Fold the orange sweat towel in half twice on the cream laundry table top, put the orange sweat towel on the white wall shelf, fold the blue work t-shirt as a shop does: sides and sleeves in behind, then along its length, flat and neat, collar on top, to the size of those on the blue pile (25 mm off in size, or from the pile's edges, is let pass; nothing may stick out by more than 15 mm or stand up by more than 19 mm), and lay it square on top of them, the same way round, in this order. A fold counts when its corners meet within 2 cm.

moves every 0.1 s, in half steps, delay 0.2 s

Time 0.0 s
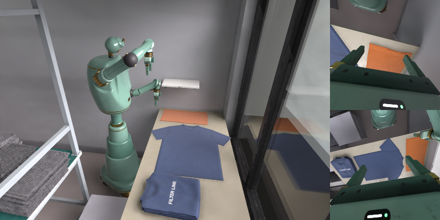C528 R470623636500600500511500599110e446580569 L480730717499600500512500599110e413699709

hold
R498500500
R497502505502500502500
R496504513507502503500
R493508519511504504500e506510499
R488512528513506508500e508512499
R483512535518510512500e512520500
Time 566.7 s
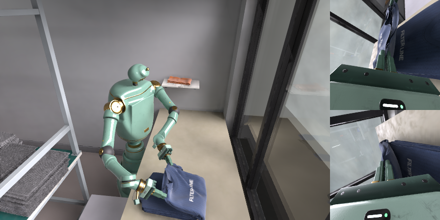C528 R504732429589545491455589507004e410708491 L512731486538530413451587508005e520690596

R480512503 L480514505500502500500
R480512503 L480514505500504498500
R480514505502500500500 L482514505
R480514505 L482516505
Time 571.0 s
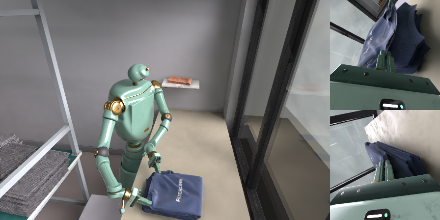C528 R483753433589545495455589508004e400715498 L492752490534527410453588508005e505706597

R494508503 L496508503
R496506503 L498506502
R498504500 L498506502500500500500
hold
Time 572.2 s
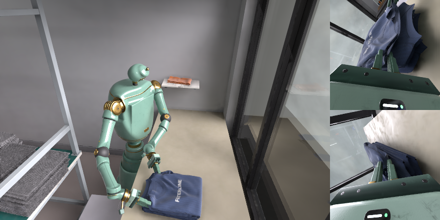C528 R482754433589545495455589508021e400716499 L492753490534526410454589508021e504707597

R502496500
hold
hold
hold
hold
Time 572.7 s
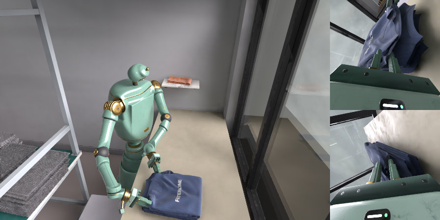C528 R483753433589545495455589508021e400715498 L492753490534526410454588508021e505707597

R496498501 L503500504500500500500
R492496501 L501500508
R488496502 L498500514
R484494502500500500503 L495498519500500500503
R480494503 L493496521
R478492503 L493498523
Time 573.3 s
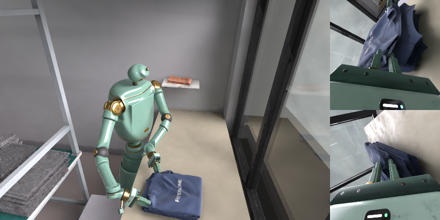C528 R480753433589545495455589508024e398715499 L491752493534526410454588508023e507707599

R478492503 L492498525
R478492501 L494494525
R478492501 L493494523
R478492501 L493494521
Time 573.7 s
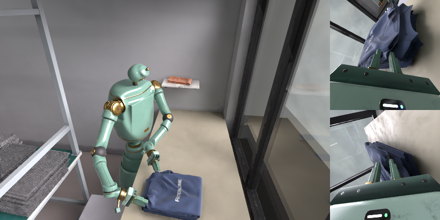C528 R476752434589545495455589508024e394715500 L490752497534526410454588508024e510709602

R478494503 L493494519
R482494503 L494496517
R486494502 L496498513
R492496501 L495498509
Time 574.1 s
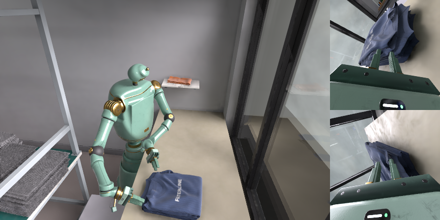C528 R471750434589545495455589508024e390714500 L489751501534526410454588508024e512710605

R496498501 L499498504
L500498502
hold
hold
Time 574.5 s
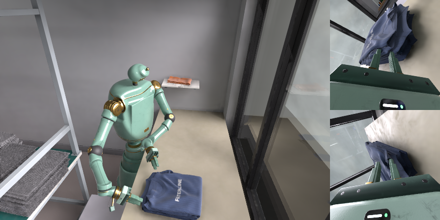C528 R470750434589545495455589508024e389714501 L488750503534526410454588508024e513711605

R494492501 L497492505
R488484502 L496484511
R480474503e472486500 L494476517
R478466503498500500506e465482499 L491468520500500500507
R482458503499500504500 L493462519503498504500
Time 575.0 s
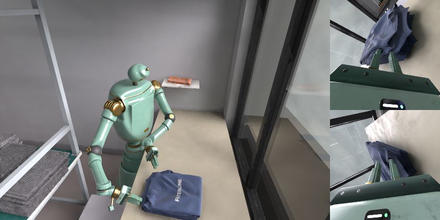C528 R468747434589545495455589508024e386712501 L487748504534526410454588508024e515711607

R490456503501500510514 L499460518503498508515
R497454505502502516500 L501460518503496510500
R499456508503502522513 L503462520506494513514
R502456512503502524500 L501462518506494515500
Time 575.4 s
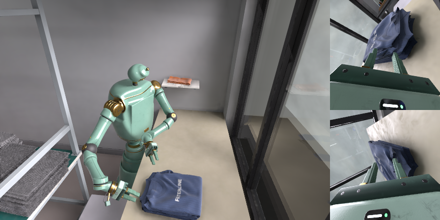C528 R465739434586550494451586509044e378705498 L487740509534529410451586509044e518710609

R504456514501502524513 L502464516506496515513
R511456517501502524500 L504466516506496515500
R515454520501502524514 L506466513506494515514
R520454523503500524500 L508466511506494515500
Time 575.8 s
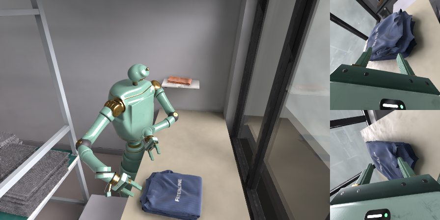C528 R465729437576565493436576511070e374692492 L487732512533537413441580511071e521710611

R526456525503500522510 L508468511506494515510
R527460522501502520500 L509472509506494513500
R525464521501502518505 L509476505506496511504
R520472515502502514500 L507482503503496508500
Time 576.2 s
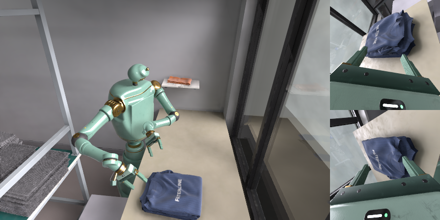C528 R471720441564577494424564513094e377677486 L489725515532545417431572512095e522710612

R518482512501500510500 L504488501503498506500
R511490506501500506500 L502494500
hold
hold
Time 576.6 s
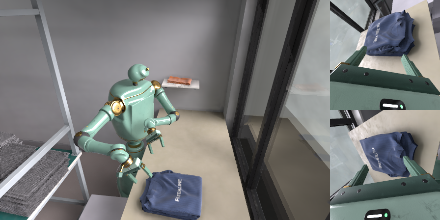C528 R475715444556583493418556515099e382678483 L490722515531550419427567513099e523709612

hold
R501500504502502502500 L503500506500500502500
R503500506505506503497 L503500510498500502500
R505500509509510507500 L506502515497502505500
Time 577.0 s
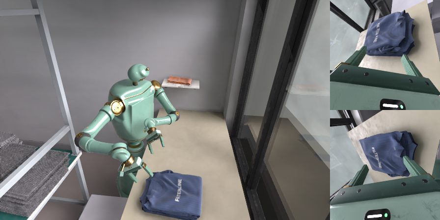C528 R475715444555583494418555516099e382678483 L491722516531550419427567513099e523709612

R506502513512514510500 L509504519497502505500
R507504517514516512500 L513504522497502505500
R507506521516518514500 L516506524497504507500
R507506523516520514500 L516506524497504507500
